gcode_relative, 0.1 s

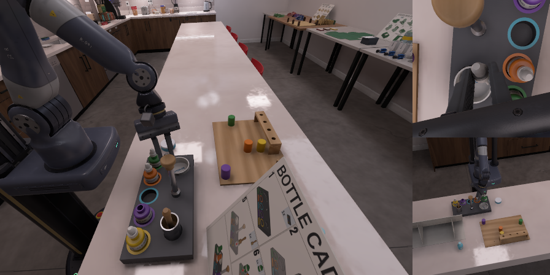R 415 -99 130, 12 -29 -95, -93 -38 0, 21. Base. Camera 527 -490 508, 2 77 -63, 100 -6 -4

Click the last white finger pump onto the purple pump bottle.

G91 G1 X-9.2 Y-14.3 Z3.9 A-3.6 B-1.7 C-0.1 S0.8
